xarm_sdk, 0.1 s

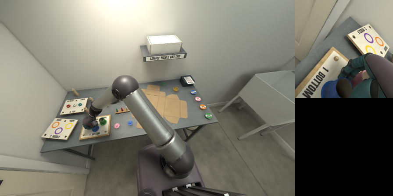R 387 494 68, -3 -2 -100, -11 99 -2, 33, tips 15 21 124, 24 69 125, 7 70 125, -10 43 56, -22 42 51. Base. Camera 17 143 785, 62 -11 -78, -17 -98 0
arm.set_servo_cartesian([387.5, 493.9, 67.6, -178.9, -2.1, -173.7])
arm.set_gripper_position(296)
arm.move_thumb(14.7, 21.2, 124.3)
arm.move_index(23.9, 69.3, 125.0)
arm.move_middle(7.0, 70.0, 125.3)
arm.move_ring(-10.4, 42.6, 55.7)
arm.move_little(-22.0, 41.7, 51.2)
base.move(0.0, 0.0, 0.0)

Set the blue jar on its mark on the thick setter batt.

arm.set_servo_cartesian([387.3, 493.8, 66.9, -178.8, -2.2, -173.7])
arm.set_gripper_position(177)
arm.move_thumb(14.7, 22.2, 124.3)
arm.move_ring(-10.7, 42.8, 55.4)
arm.move_little(-21.3, 40.8, 51.9)
base.move(0.0, 0.1, 0.0)
